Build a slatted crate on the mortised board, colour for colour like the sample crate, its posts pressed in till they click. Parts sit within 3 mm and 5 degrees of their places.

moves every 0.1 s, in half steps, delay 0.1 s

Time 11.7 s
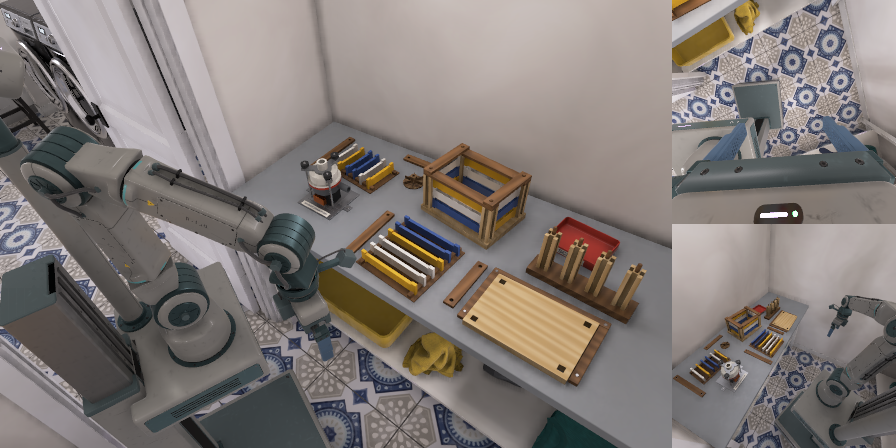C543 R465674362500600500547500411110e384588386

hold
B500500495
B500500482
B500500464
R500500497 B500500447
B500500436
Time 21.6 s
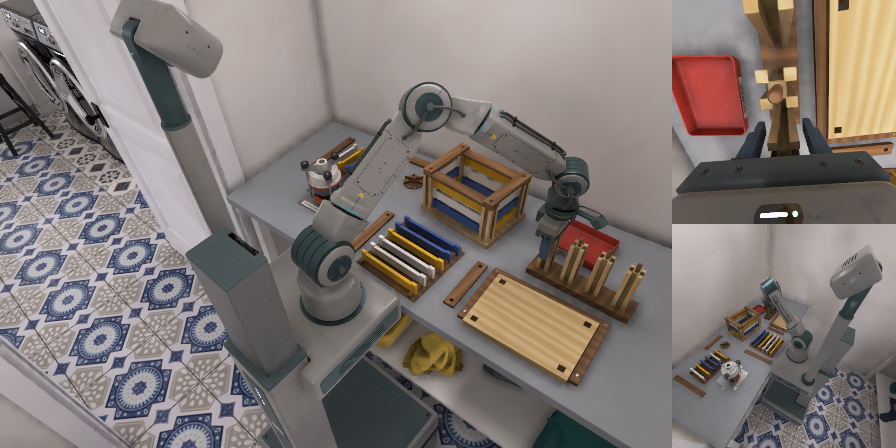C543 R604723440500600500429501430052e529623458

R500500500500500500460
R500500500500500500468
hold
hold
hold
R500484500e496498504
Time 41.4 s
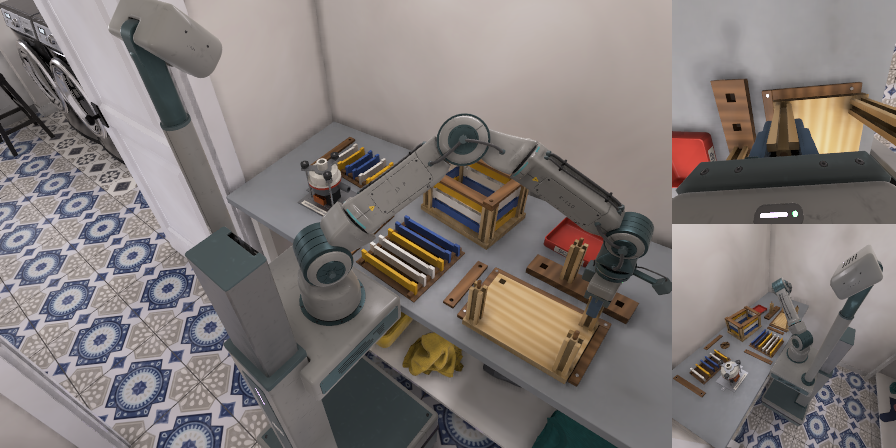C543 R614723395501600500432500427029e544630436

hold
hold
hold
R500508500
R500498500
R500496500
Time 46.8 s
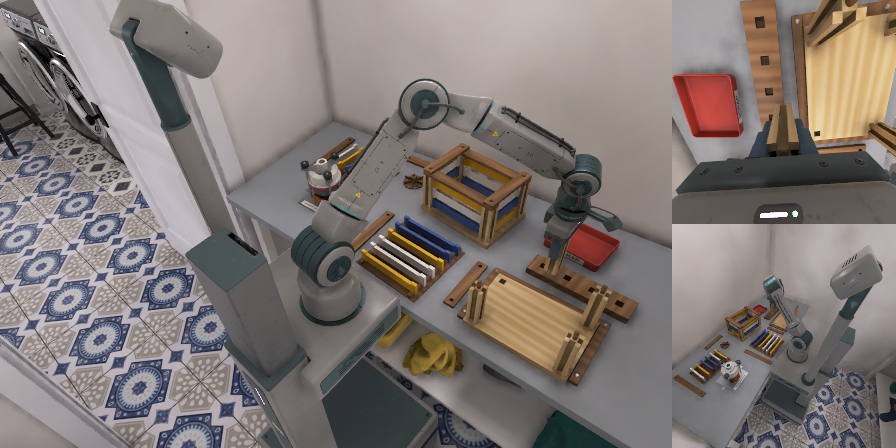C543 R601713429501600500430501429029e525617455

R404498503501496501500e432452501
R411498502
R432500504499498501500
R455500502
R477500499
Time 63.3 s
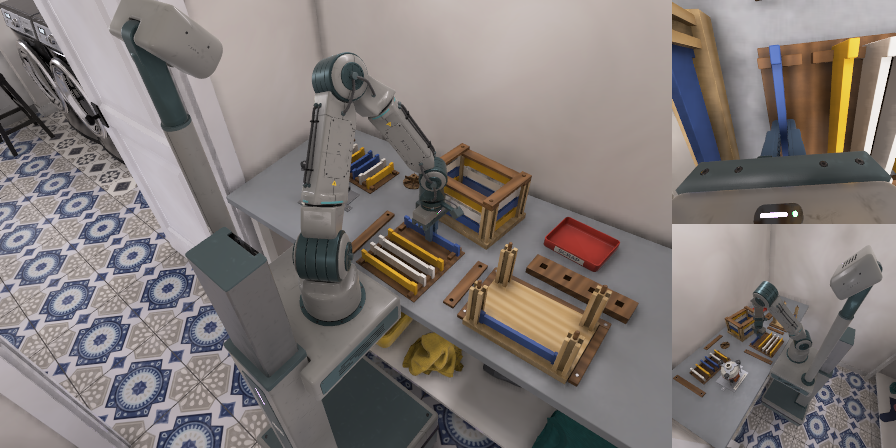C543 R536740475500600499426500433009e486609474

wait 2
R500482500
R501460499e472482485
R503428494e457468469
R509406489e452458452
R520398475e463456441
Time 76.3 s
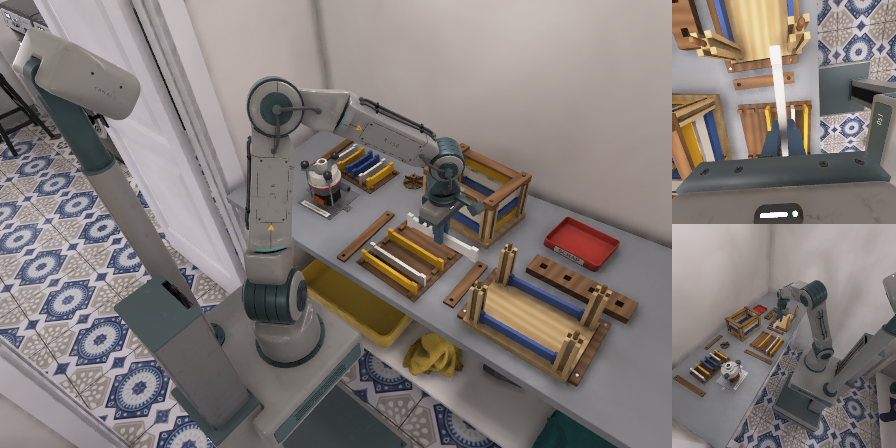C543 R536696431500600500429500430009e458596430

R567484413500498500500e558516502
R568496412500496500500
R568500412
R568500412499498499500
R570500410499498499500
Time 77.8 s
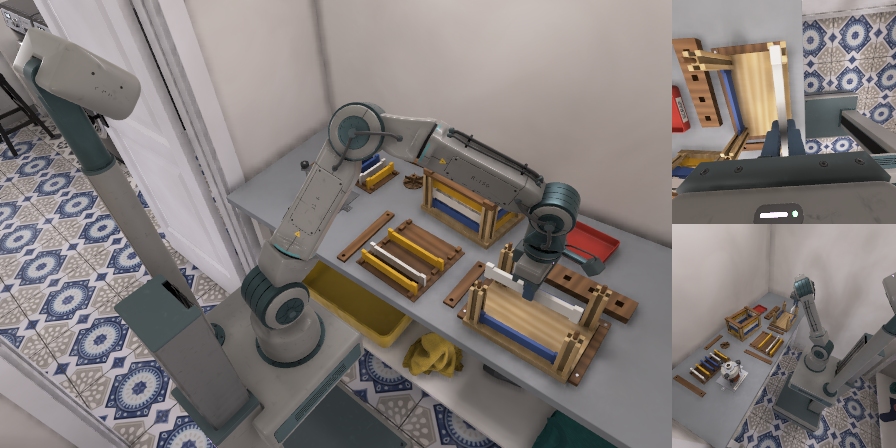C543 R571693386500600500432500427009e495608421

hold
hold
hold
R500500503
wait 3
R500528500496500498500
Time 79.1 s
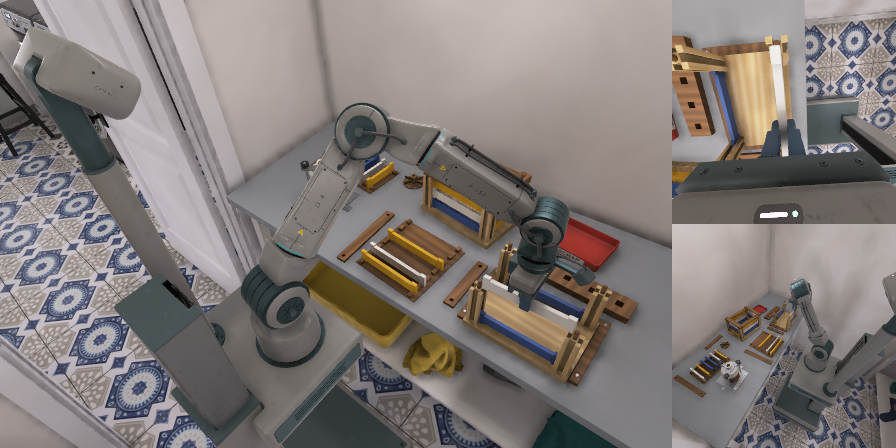C543 R571704387502600496432499427009e497611424

R498518504503500503500
R500530500505500506500
R501552499505500506500
R501566499
R500570500
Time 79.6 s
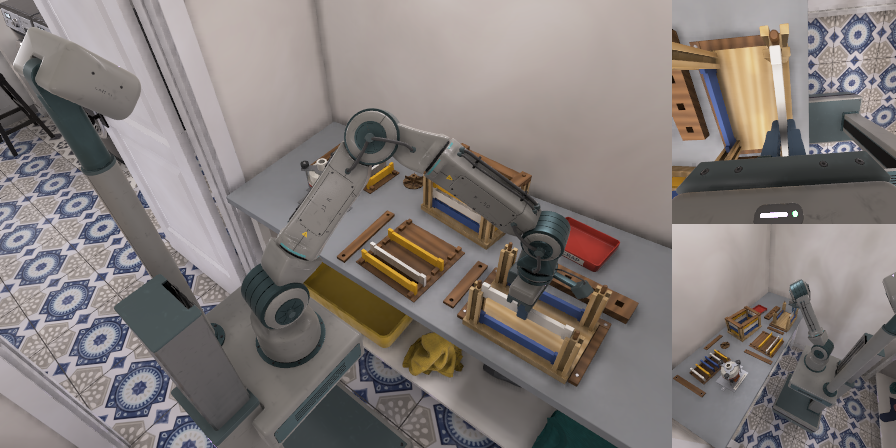C543 R571712387499600499432499427009e501614424

R500564500
R501546499
R500528500
hold
hold
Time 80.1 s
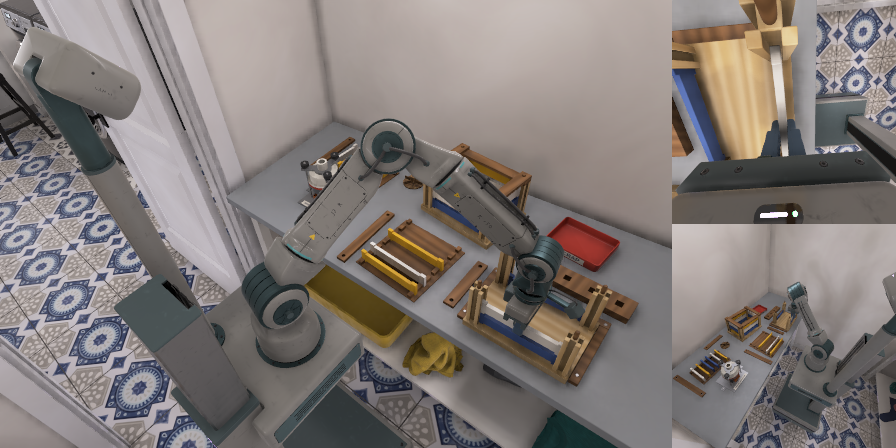C543 R571726387499600499432499427009e507620424

R500502500
hold
hold
R500504500
R500506500
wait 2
R500502500500500500517
R500496500
R500480500
R500458500e484486503
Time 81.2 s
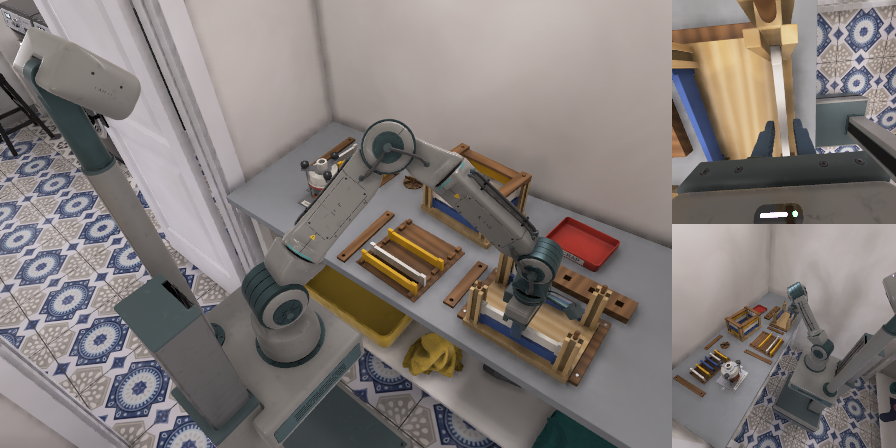C543 R571726387499600499432499427026e507620424

R499426499e473474503
R499402501
R496390504
R487394512
R467416535
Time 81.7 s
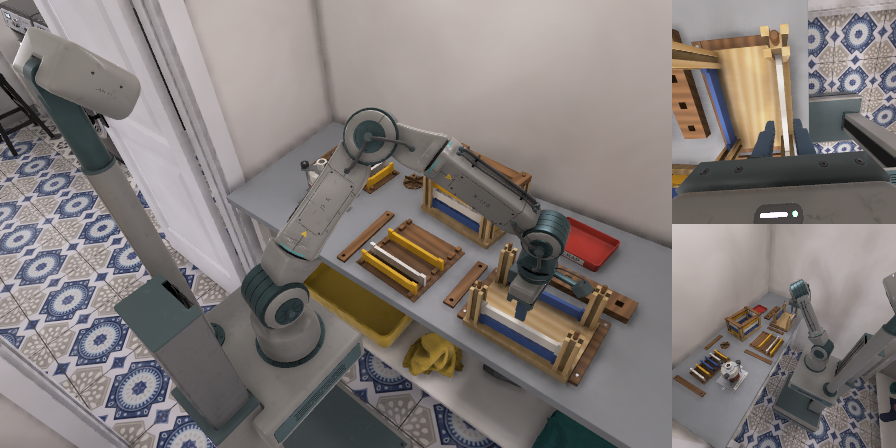C543 R571707387500600499432499427026e499612423

R445442558500502500500
R429470574500504500500e417462521
R425490581
R423508582
R423516582501502501500
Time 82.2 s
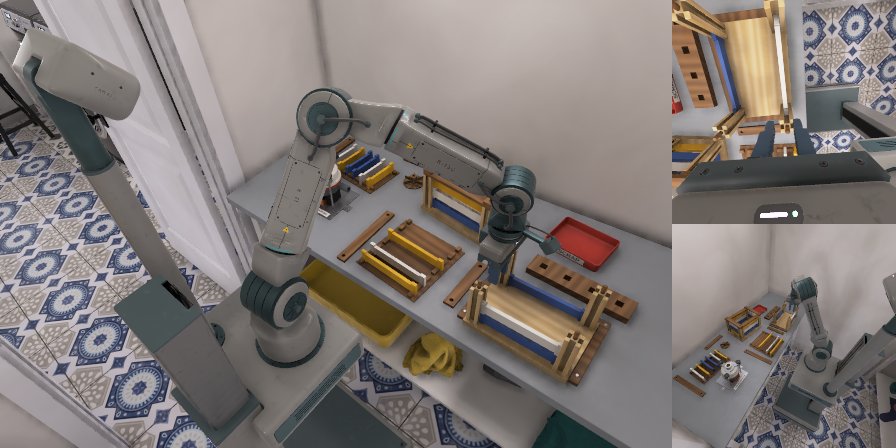C543 R557693402500600499431500428026e479601426

R425526578501504501500
R428536578e443488514
R431546576500502500500
R432552574500502500500
R432554571500504500500
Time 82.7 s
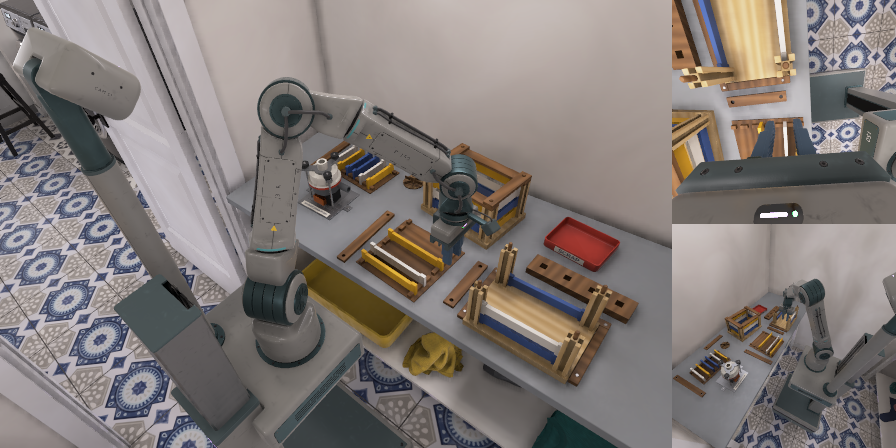C543 R537701423500600499429500429026e462597429

R431554573
R432554574500502500500
R434556573
R435558572501502501500e474518540
R438558566503502500500e475520541
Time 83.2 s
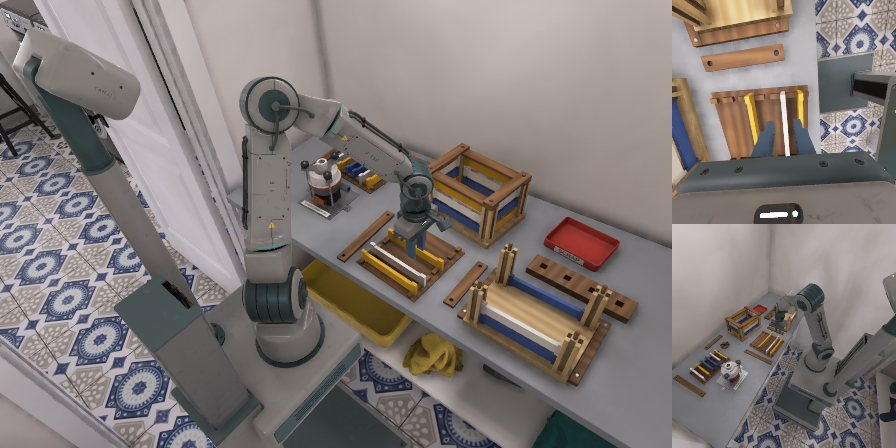C543 R519715441500600499428499431026e454598436

R455550546e488520535
R476538524e501514526
R492522510e506508513
Re504504504
hold
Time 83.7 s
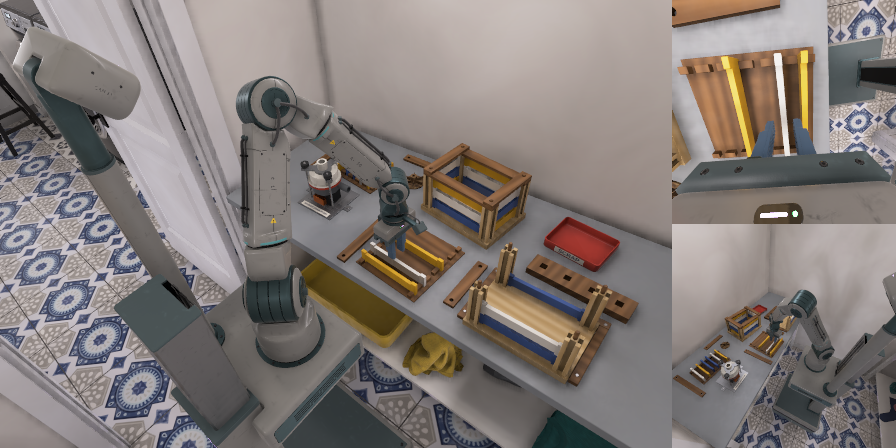C543 R509727452500600500427500432026e451603444

hold
R500500500
R500502500
R500512500
R501526499
R501544499
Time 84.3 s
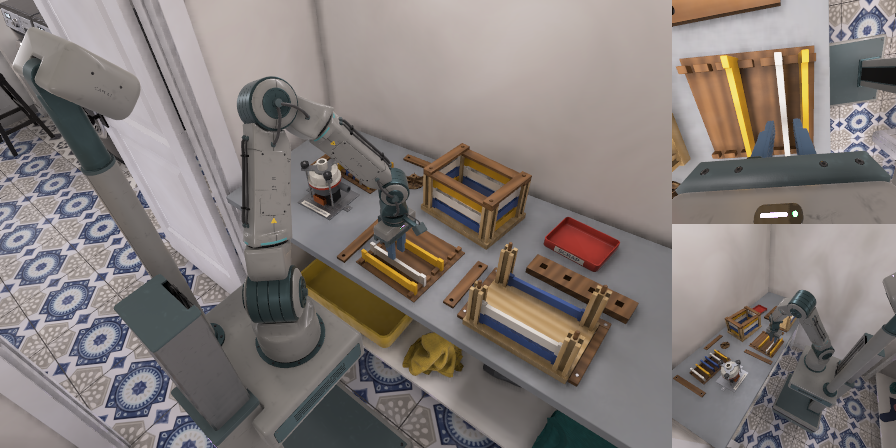C543 R509728452500600500427500432026e452603445

R501556499
R500550500
R500532500
R500514500
hold
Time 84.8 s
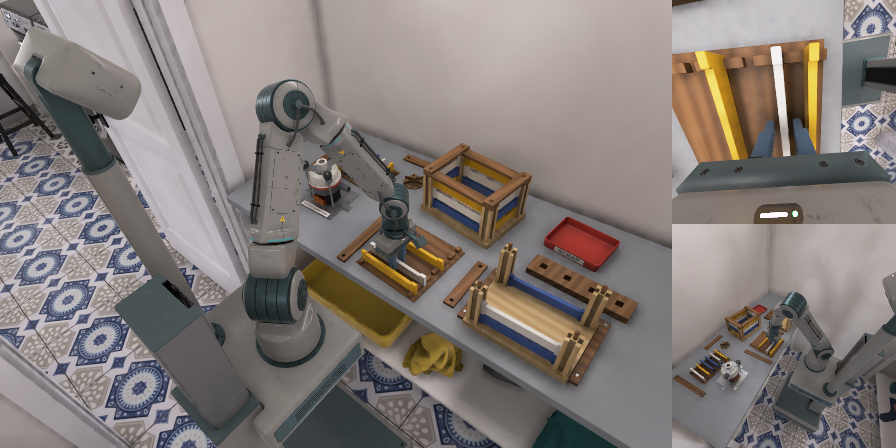C543 R509739452500600500427500432026e459608450

R500500500
R500500500500500500474
hold
R500500500
hold
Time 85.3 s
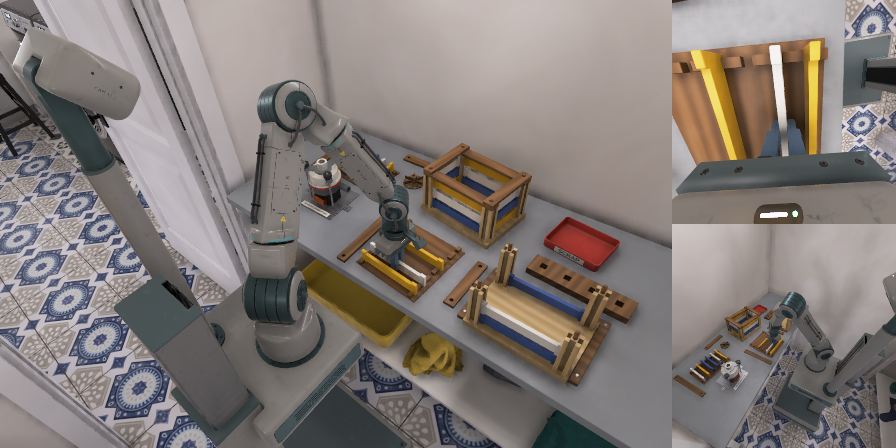C543 R509740452500600500427500432009e459609450

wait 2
R500480500
R503458497
R515428492
R532408485
R551404476
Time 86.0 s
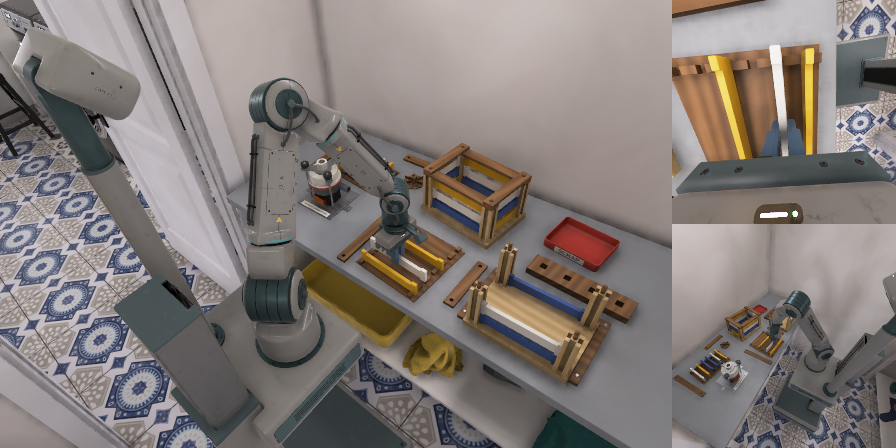C543 R510732451500600500427500432009e455605446

R563412468499498501500
R571416466
R574418466
R576420464500498500500e521496484
R577424463
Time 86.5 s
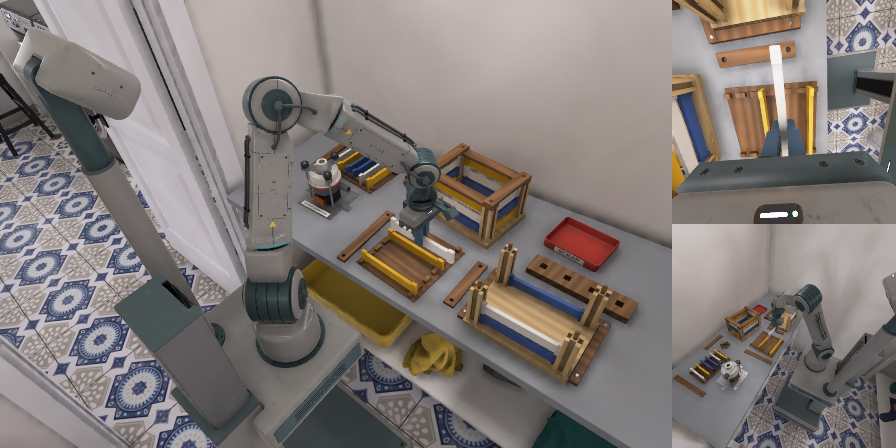C543 R527708444500600500428500431009e456599436

R584436459500498500500
R593450457500498500500
R599472454
R602488454500498500500
R603496453500496500500
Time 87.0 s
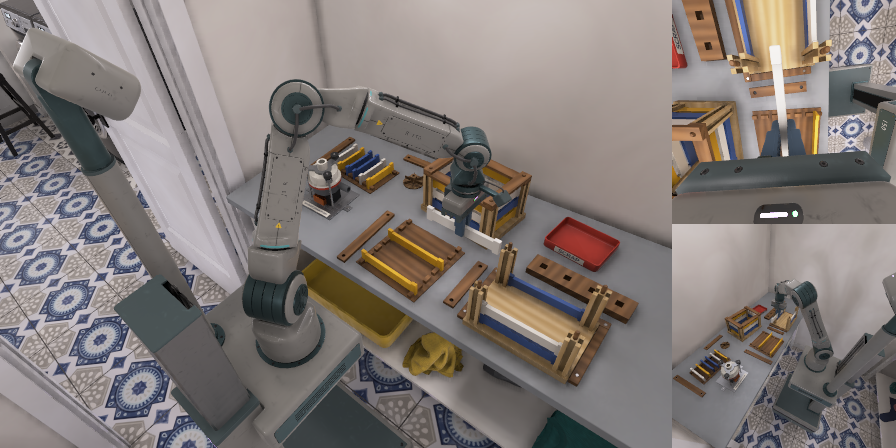C543 R549693433499600500429499429009e469602435

R605498452
R605500452
R605500452500498497500e594554488
R605500452
R599500454501498499500
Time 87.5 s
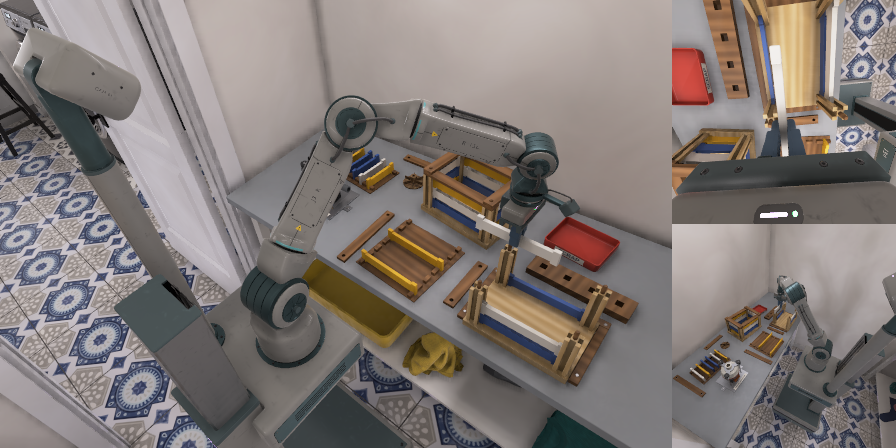C543 R577693421499600500431499428009e493614434

R577502463
R552502474500498500500
R525498489
hold
R499500501
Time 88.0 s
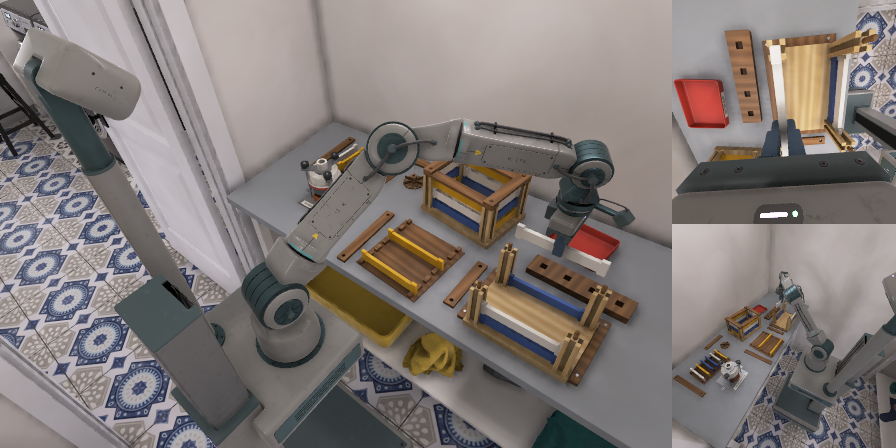C543 R595693413499600500432499427009e509625427

R499500501
R501504501
R500528500497500494500
R500556500495500491500
R500562500
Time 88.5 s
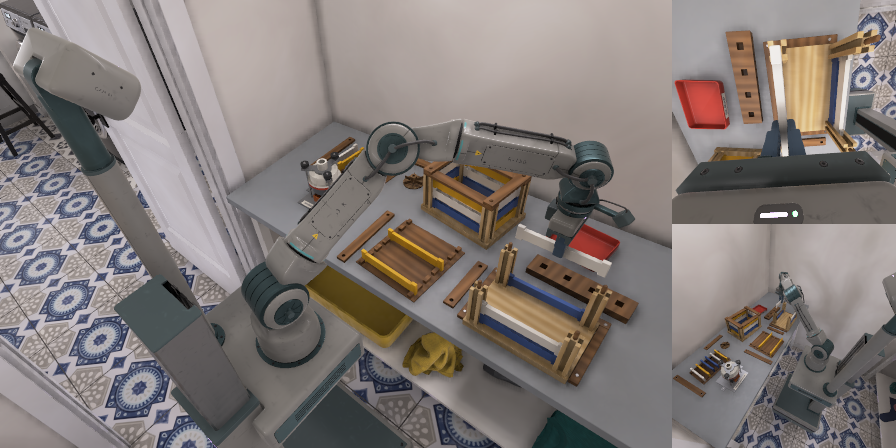C543 R595695413500600499432500427009e509625428

R501554499
R500534500
R497516503
R497516503503500503500e508512503
R500532500505500506500
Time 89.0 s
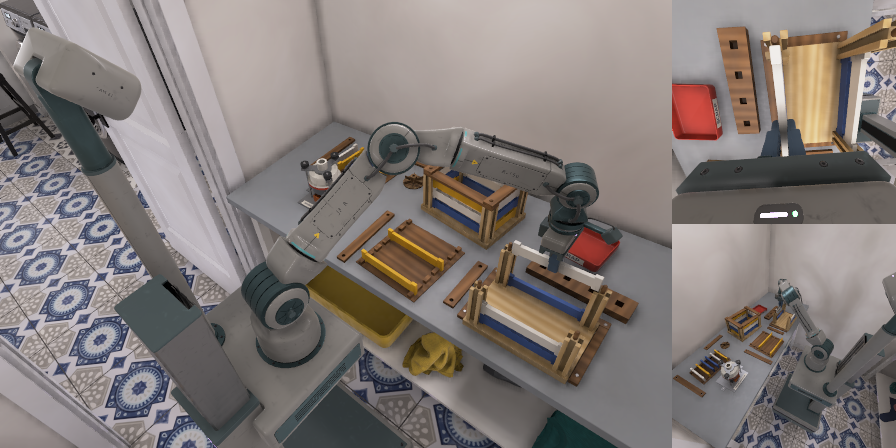C543 R595706413503600498432500427009e509627431

R500556500
R500568500503500503500
R499570499
R501562499
R500546500
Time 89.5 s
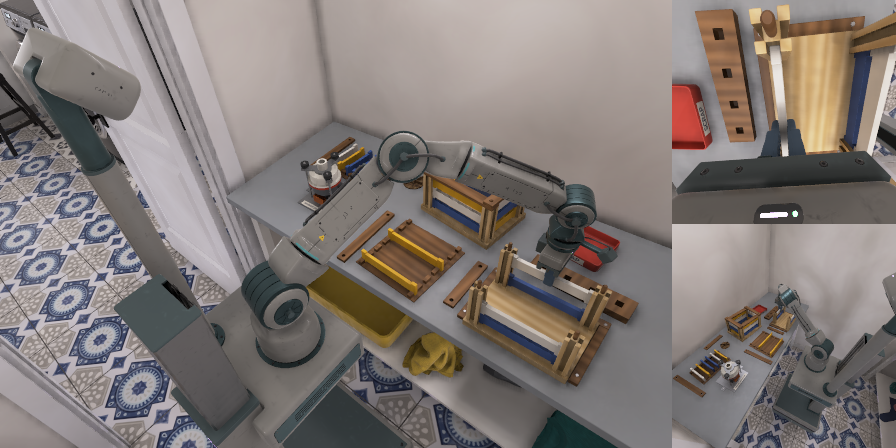C543 R595720413499600500432500427009e514633431

R500526500
R500512500
hold
hold
R500504500500500500517
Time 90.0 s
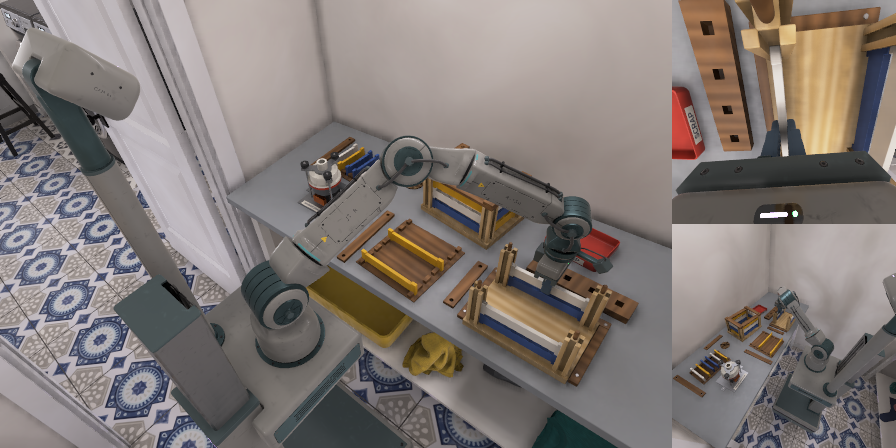C543 R595726413500600501432500427009e515636431

R500498500
R500482500
R499456499
R499426499e483474499
R499404501
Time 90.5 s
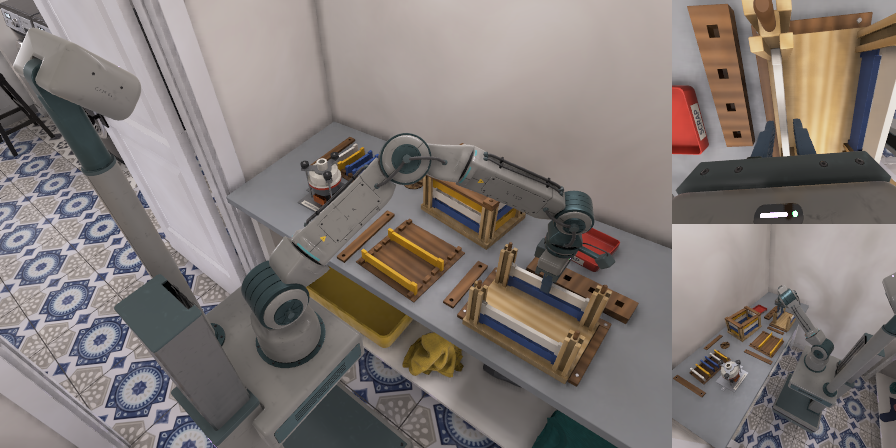C543 R594721413500600501432500427026e514634431

R494392505
R487392509
R462414526
R438440545497502500500
R417470561
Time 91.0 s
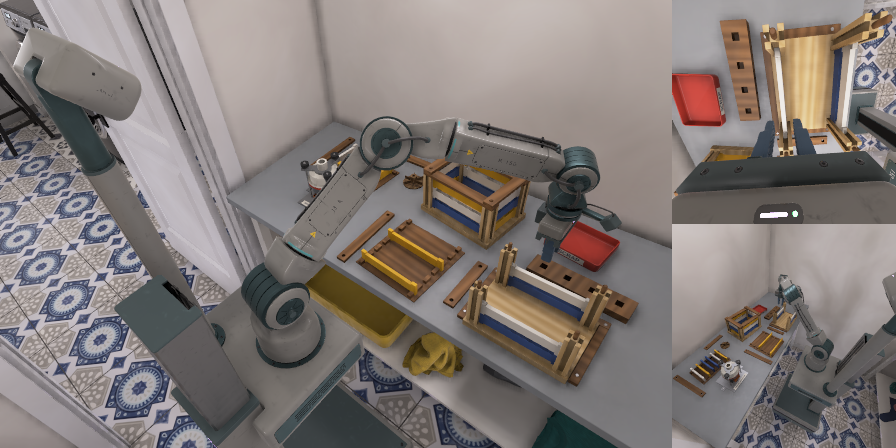C543 R589696417500600501432500427026e506623430

R412492566500502500500e417454540
R410508565501504501500e417462537
R412514563
R413526562499504501500
R416536562
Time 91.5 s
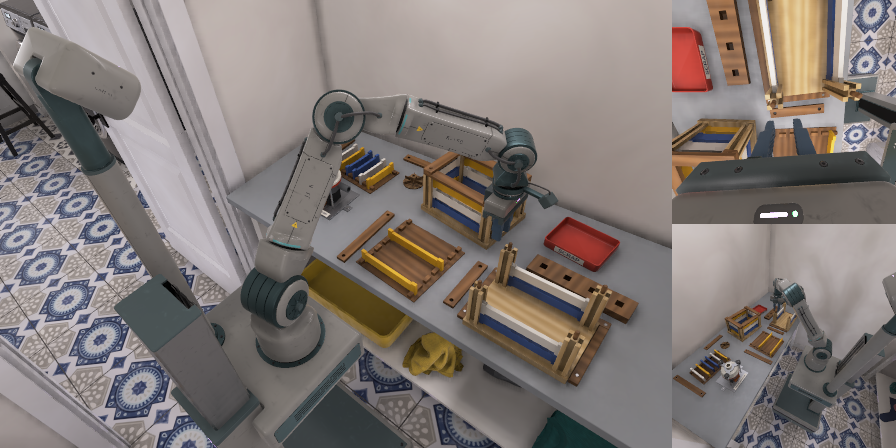C543 R566695433500600500430500429026e485611439

R417546561500502500500
R420550558500502500500
R422552557500504500500e448498526
R420554558
R420556558500502500500
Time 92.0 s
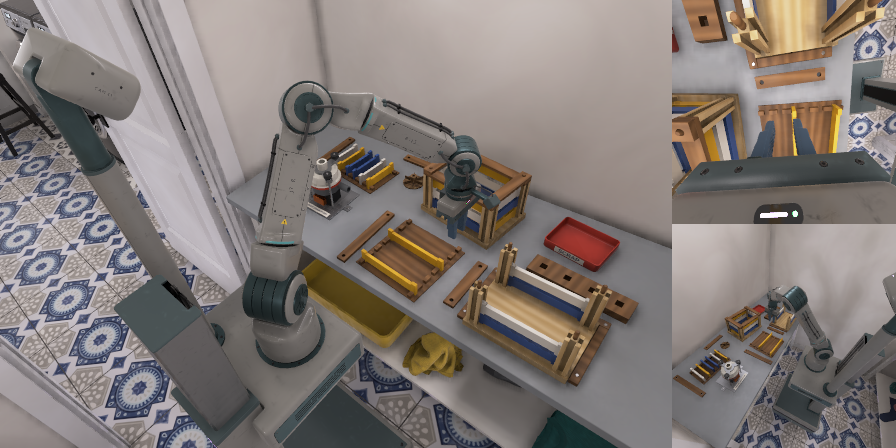C543 R545708448500600500428500431026e469607444

R422556557500504500500
R423556555
R429556553
R450550537
R472540520
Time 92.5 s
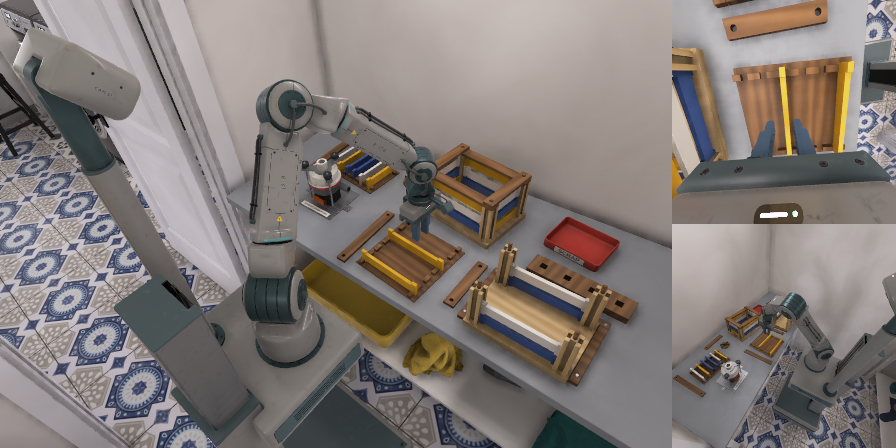C543 R525723462501600499426500432026e458609451

R490522507
hold
R500500500
hold
R500502500
R500512500
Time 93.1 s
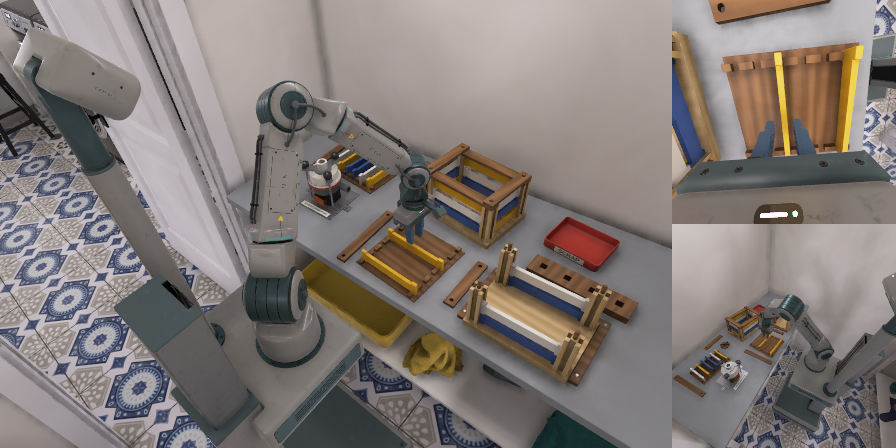C543 R523727464500600499426500432026e457611453

R500526500e509516516
R500544500e517524522
R501556499e524528524
R501550499e525526518
R501534499e516518512
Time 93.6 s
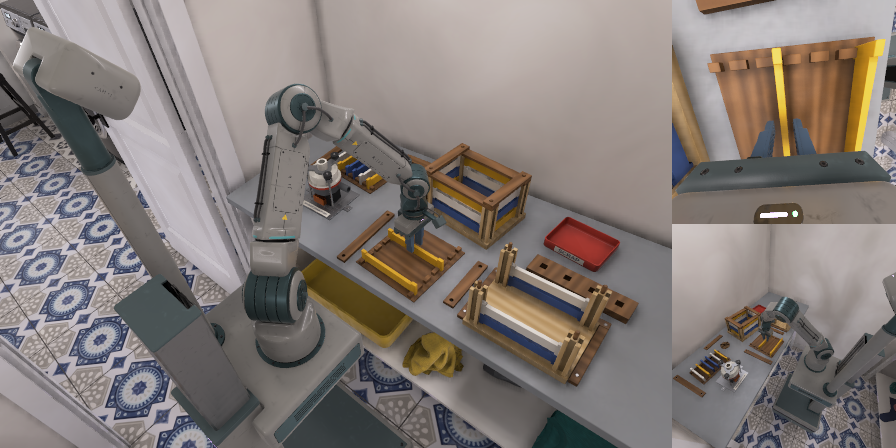C543 R523737464500600499426500432026e461615457

R499516499
hold
R500500500
R501500501501500501474
hold
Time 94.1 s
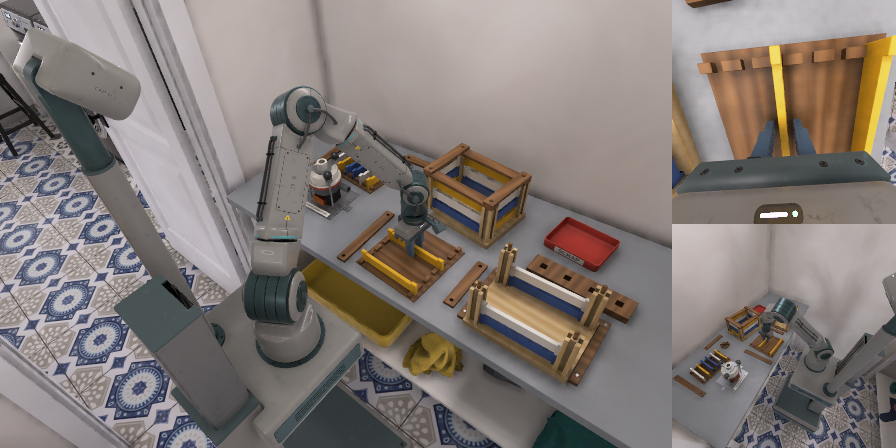C543 R523740464500600499426500432026e463617459

R500500500
hold
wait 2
R500480500
R502458496
R509430484
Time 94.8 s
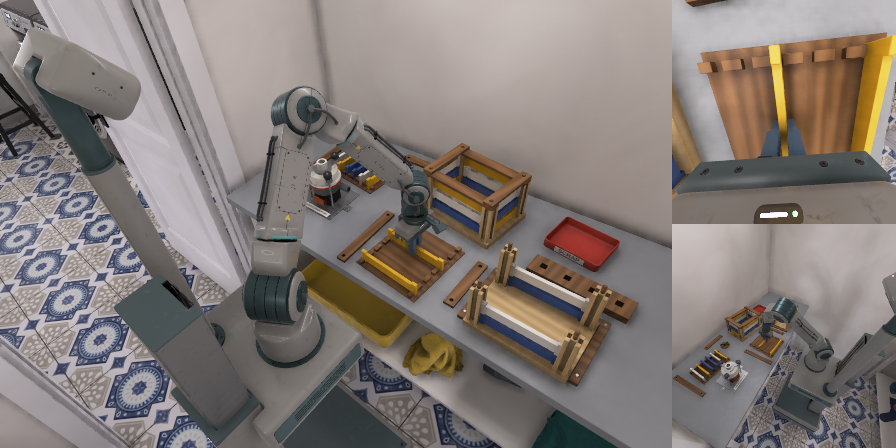C543 R523739464500600500426500432009e463616458

R519412470
R528406453
R534410442500498500500
R540414437e500468455
R540416434499496501500
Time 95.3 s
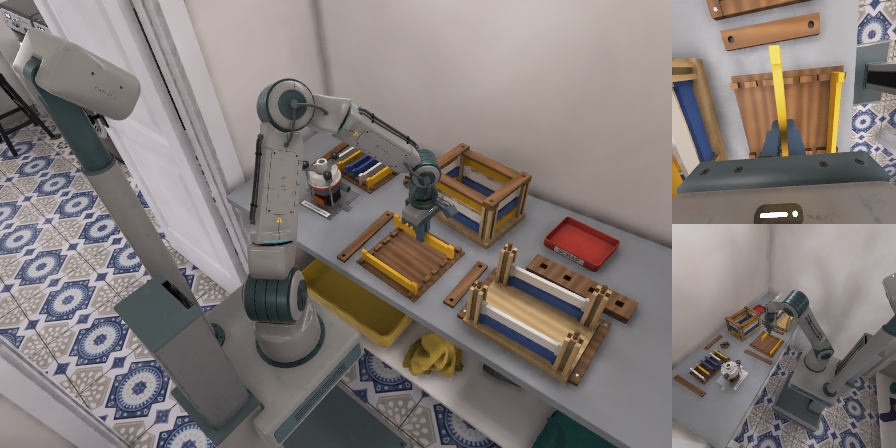C543 R528717455500600500427500432009e459606446

R540416434
R542420433
R546434426500498500500
R550450421
R554472411500498500500
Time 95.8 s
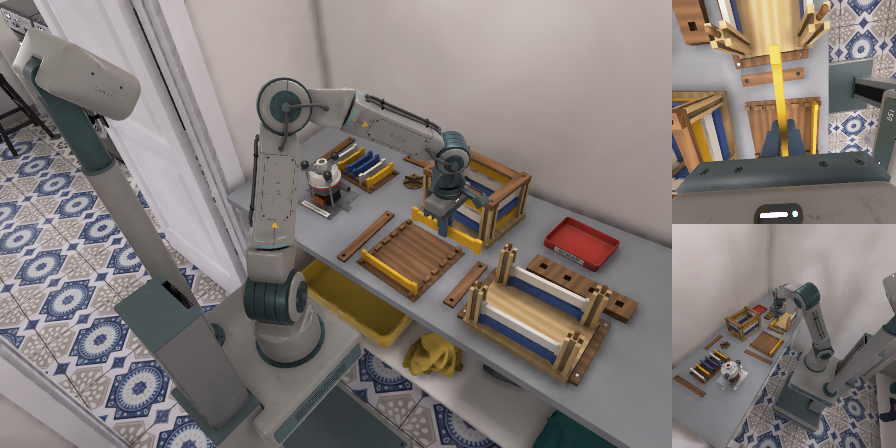C543 R539697437499600500428500430009e461599434

R557490405500498500500
R559498404500496500500
R560500406e564520491
R559498404
R559500404500498500500
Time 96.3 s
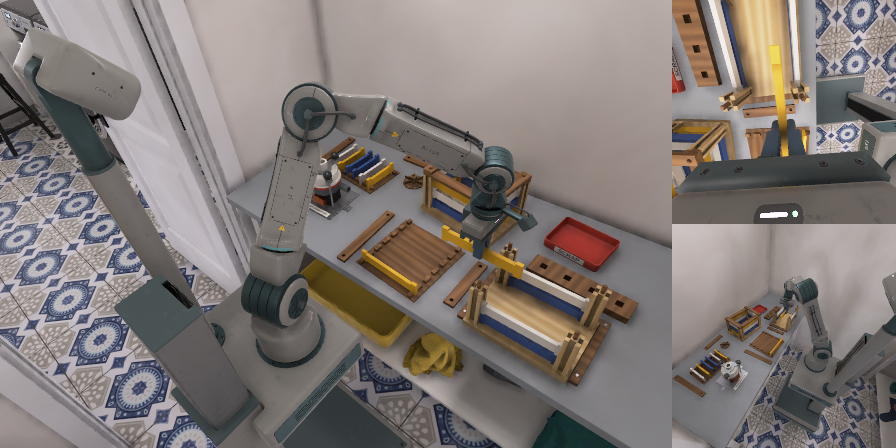C543 R555693413499600501430500428009e475601429

R559500404
R557500408500498500500
R543500429499498499500
R529500452
R513500478
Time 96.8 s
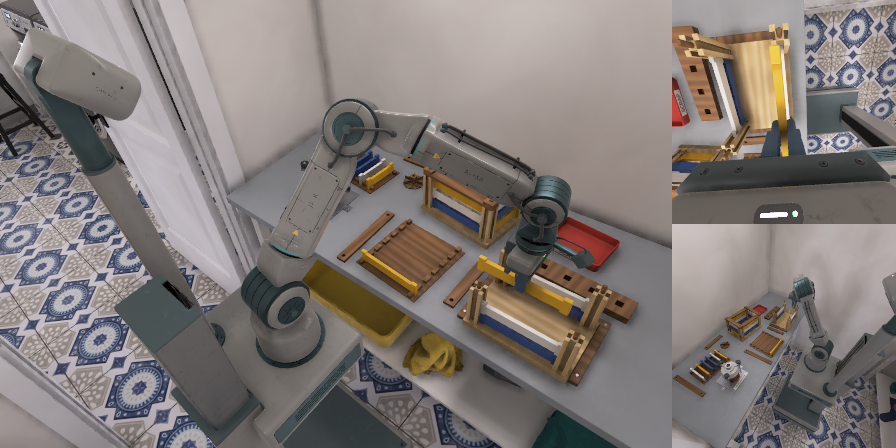C543 R569693390499600501431500427009e493607422

R505500493
hold
hold
R500528500497500497500
R501556501495498494500
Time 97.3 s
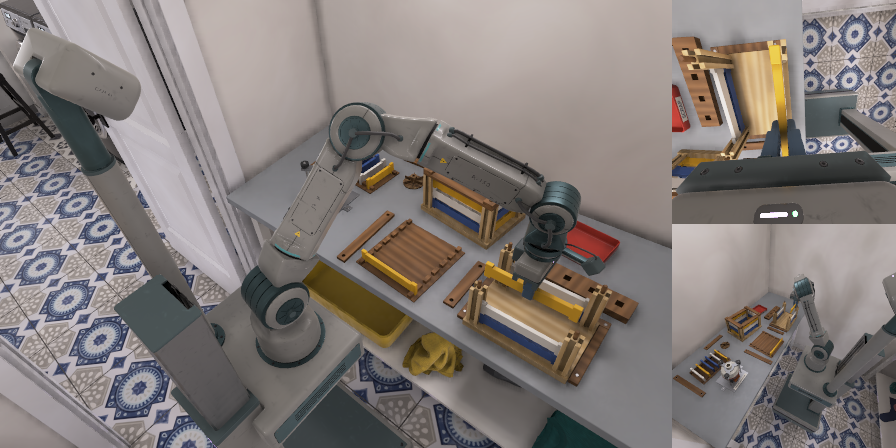C543 R571693387500600500432500427009e495608421

R501564501e515518519
R501552499497500497500
R500534500
R497518503500500500500
R497516503503500503500
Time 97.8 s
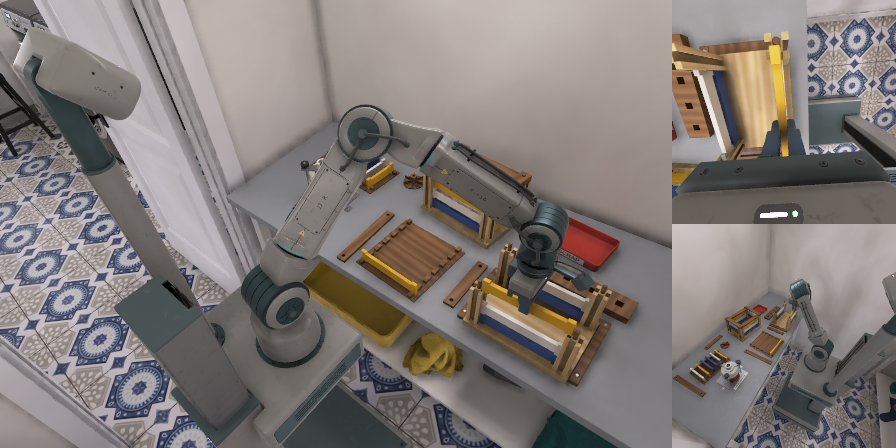C543 R571706387502600497432500427009e498612424

R500526500505500506500
R501538499505500506500
R501544499
R500536500
R500524500
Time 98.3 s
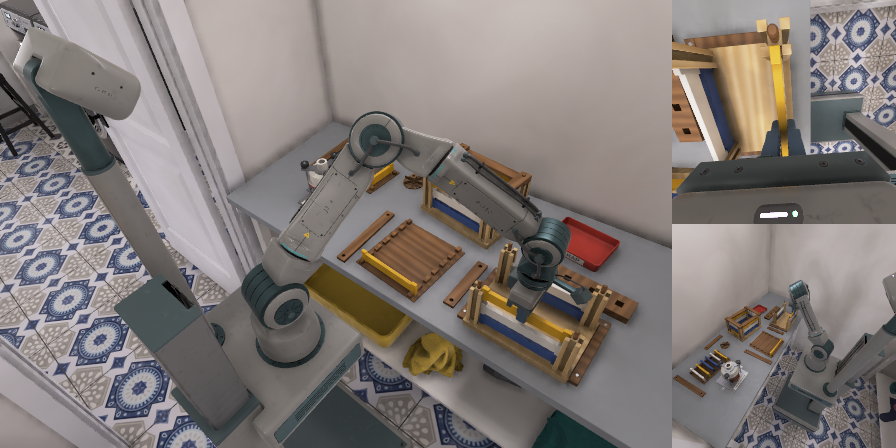C543 R571715387499600500432499427009e502615423

R500512500
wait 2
R500502500500500500517
R500498500
R500482500
R499462501
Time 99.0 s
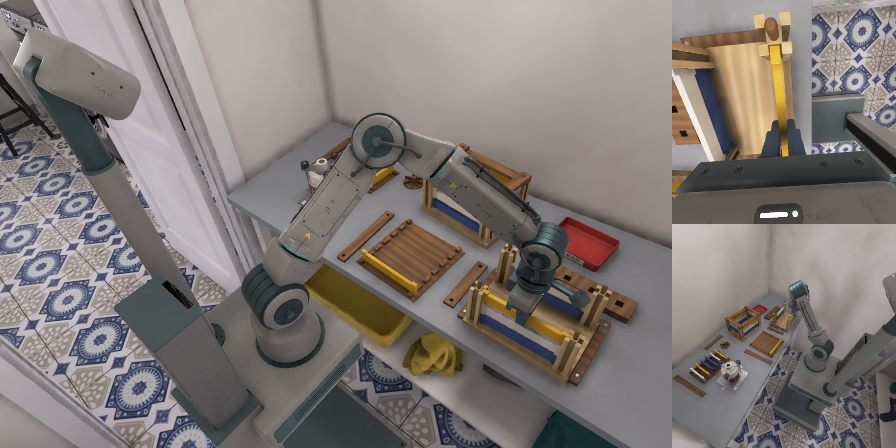C543 R571716387499600500432500427009e503616423

R494432505
R485414511
R461426532e439458509
R438454553500502500500e422456521
R423480570e414458521
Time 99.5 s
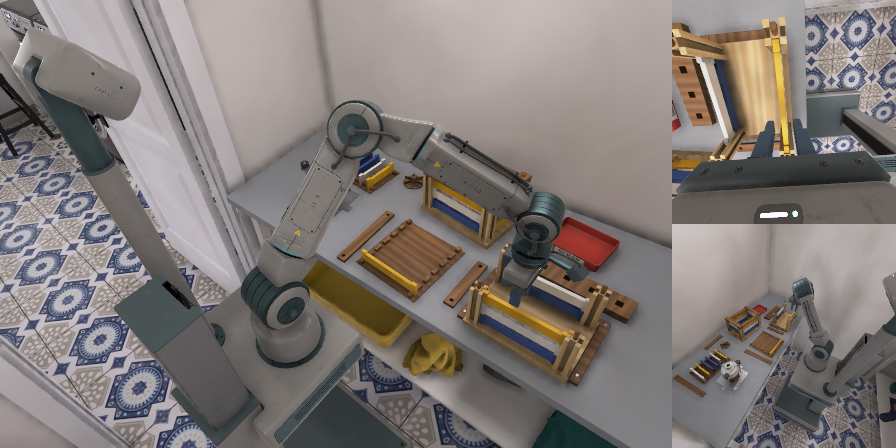C543 R566699392500600500432500427026e494608423

R418494571500502500500e414462515
R417506569500502500500
R418514571
R420524569499502501500
R423532567499504501500
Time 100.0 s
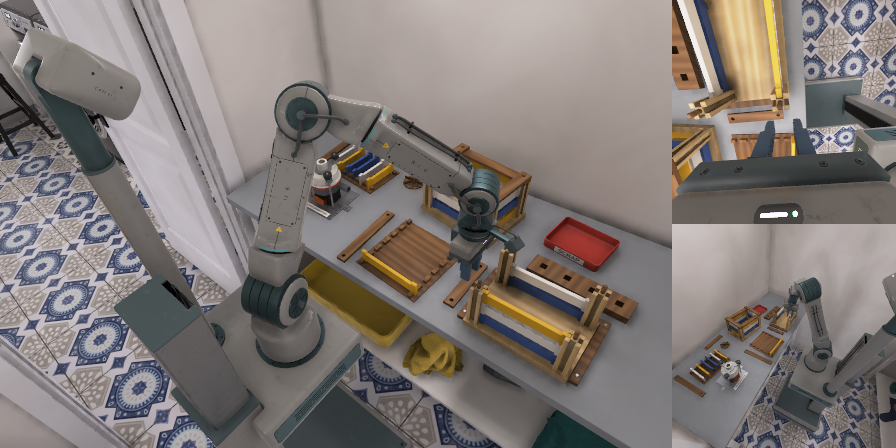C543 R544700410500600500431500428026e471598427

R426542567
R427548565
R426550564501502501500e462498518
R426552564
R427552563500502500500
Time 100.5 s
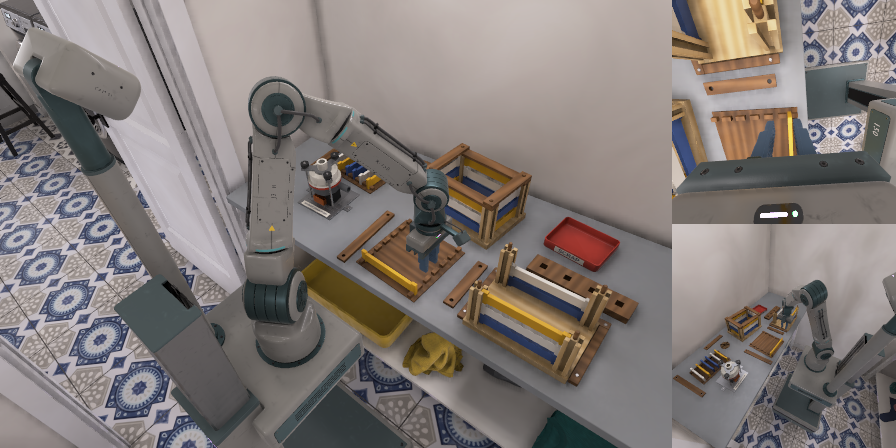C543 R524711427500600500429500430026e459596429

R429552564500502500500
R430550563501502499500
R432548559501502499500
R447538545500502500500
R463524531
